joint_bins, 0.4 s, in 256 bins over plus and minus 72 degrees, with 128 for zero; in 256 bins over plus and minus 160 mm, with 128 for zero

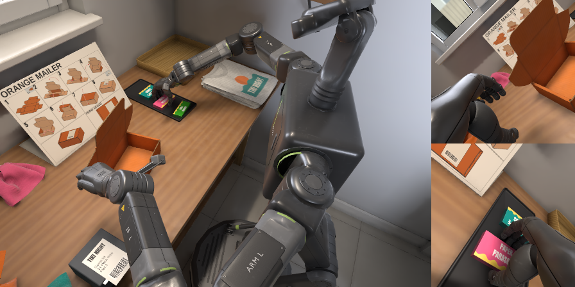R joints 83 58 -111 86 47 -43 69, 547 -401 20, -1 -4 -100, 96 -27 0, 57, tips 15 10 125, 21 86 126, 4 78 126, -13 81 122, -27 78 109. L joints 97 67 -101 121 54 -42 46, 483 214 201, 22 -10 -97, -88 40 -24, 62, tips 15 -8 124, 21 -85 125, 4 -86 125, -12 -86 122, -26 -84 110. Torso joints 347. Base. Camera 166 574 856, 8 -68 -73, -97 -22 10

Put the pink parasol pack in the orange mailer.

128 128 128 128 128 128 128 136 127 127 127 128 127 127 128 127 127 128 122 128 128 123 128 128 128 128 128 128 128 128 165 128 128 128 128 128 128 128 128 128 128 128 128 127 127 127 128 128 128 128
